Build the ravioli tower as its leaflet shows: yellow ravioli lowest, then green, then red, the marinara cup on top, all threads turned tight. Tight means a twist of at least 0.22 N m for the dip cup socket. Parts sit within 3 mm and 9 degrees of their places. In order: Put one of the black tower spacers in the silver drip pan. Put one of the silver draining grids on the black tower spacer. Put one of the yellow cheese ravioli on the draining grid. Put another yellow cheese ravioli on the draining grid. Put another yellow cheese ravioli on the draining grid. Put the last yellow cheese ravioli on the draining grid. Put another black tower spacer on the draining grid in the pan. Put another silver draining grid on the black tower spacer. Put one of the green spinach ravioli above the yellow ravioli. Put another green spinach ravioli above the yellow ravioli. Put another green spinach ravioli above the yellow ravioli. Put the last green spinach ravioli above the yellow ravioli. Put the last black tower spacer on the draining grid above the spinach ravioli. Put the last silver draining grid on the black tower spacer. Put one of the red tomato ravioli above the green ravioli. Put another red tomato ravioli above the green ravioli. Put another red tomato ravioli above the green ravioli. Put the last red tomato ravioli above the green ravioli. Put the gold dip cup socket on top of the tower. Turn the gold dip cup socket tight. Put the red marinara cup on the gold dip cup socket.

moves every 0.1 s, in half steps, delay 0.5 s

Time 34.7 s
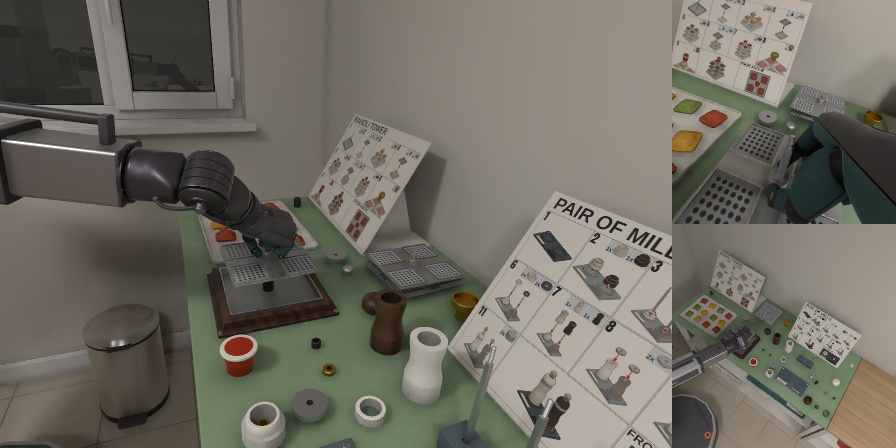C523 R472589421482590540592501539003t515530622i516563622m507533570r492528564l483531556e432542386

hold
hold
R501500498500506500500
R503500497500510500500
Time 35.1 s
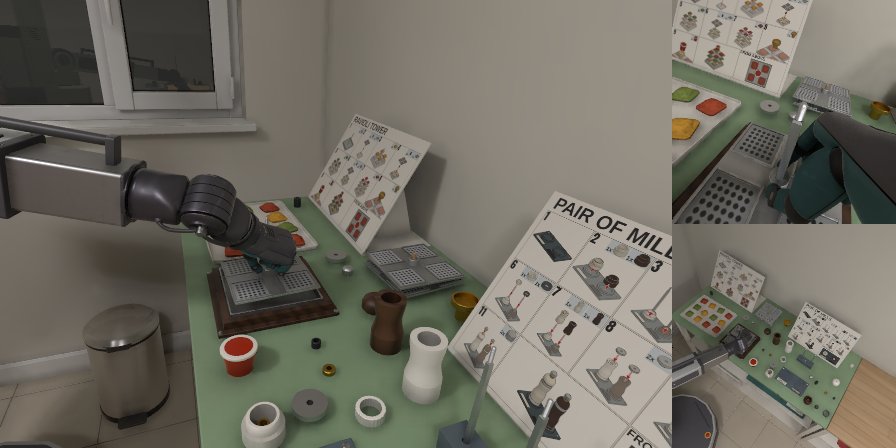C523 R472597421482590540592501539003t515530622i516563622m507533570r492528564l483531556e432549386

hold
R501498498500502500500
R501500498
R501502498t501511497i501491498
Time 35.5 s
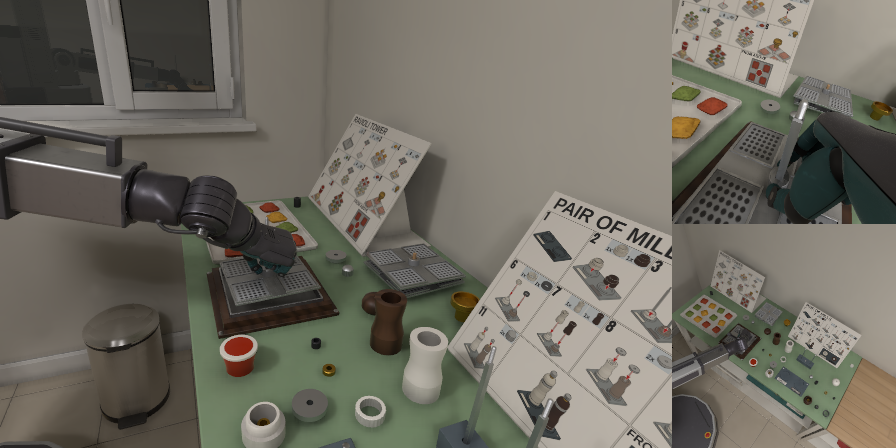C523 R472597421482590540592501540003t515530622i516564622m507533570r492528564l483531556e433549386

Rt500504499i500497499
Rt500499500i500501500r500500499
Rr500500501
Rt500499500r499500500
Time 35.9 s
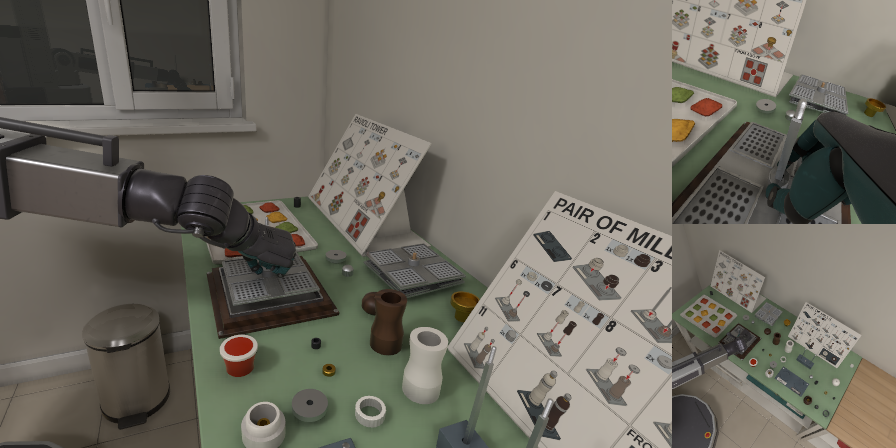C523 R472597421484590541593501536003t515530622i516564622m507533570r492528564l483531556e431549387

Rt500499500i500501500r500500499
Rt500497500i499502500r500500499
Rt500493500i499507501m500500504r500500503l500500503
Rt500493500i500508500m500501506r500499505l500500508
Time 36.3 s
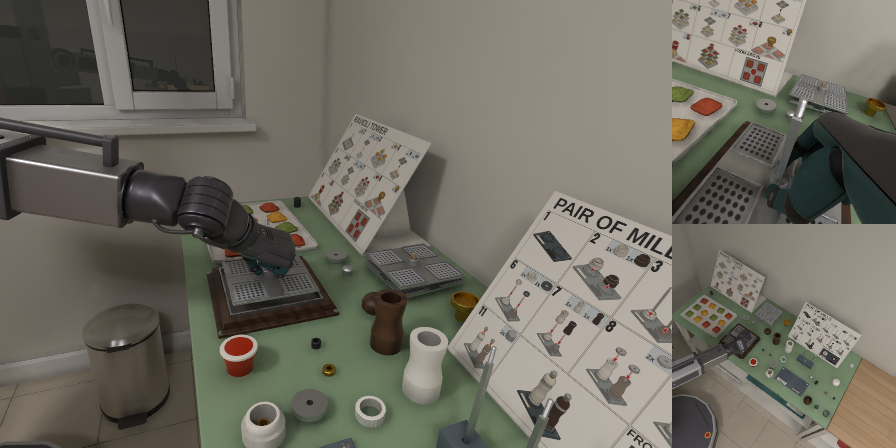C523 R472597421484590541593501536005t515529622i515566623m507533570r492528564l483531556e431549387

Rm499502511r499502509l500500507
Rt500498500m500501505r499501506l500501509
Rm500500507r499501504
Rm500501506r500501503l500501505
Rr500501503l500502504
Rr500501502l500501502
